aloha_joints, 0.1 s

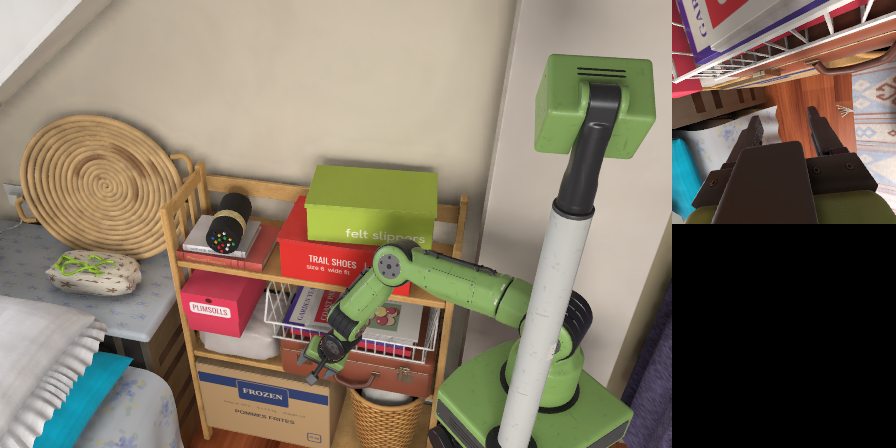R joints -22 86 22 79 28 -16 66, 497 238 577, 51 7 -86, -64 -64 -42, 65. Torso joints 125. Camera -479 772 1819, 69 -42 -58, -52 -85 0
[-0.378, 1.498, 0.392, 1.386, 0.496, -0.286, 1.160, 0.69, 0.125]

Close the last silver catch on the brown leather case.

[-0.373, 1.492, 0.395, 1.393, 0.491, -0.283, 1.159, 1.00, 0.125]
